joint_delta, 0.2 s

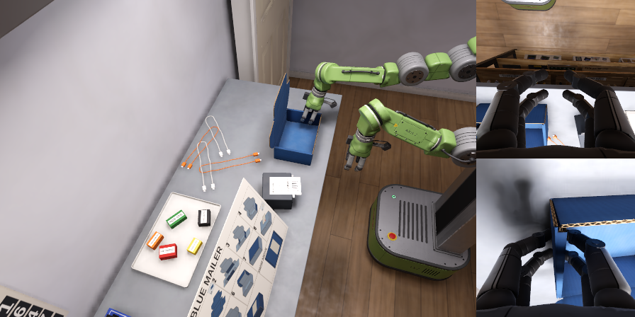R joints -14 32 39 24 32 -97 -47, 687 -35 30, 22 11 -97, -2 99 10, 2, tips 18 -10 145, 18 8 146, -18 9 145, -18 -10 146. L joints 4 -30 96 48 57 -144 -36, 472 225 107, 5 0 -100, -1 100 0, 24, tips 18 20 147, 18 -20 146, -18 -20 146, -18 20 146. Torso joints 683. Base. Camera 579 966 1036, 27 -55 -79, -94 -32 -9

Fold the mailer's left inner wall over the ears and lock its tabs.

R501501498499502501498498t500508497i500488495m500489496r500511496 L500501500499500500500512t500509500i500491500m500491500r500509500 B500500500
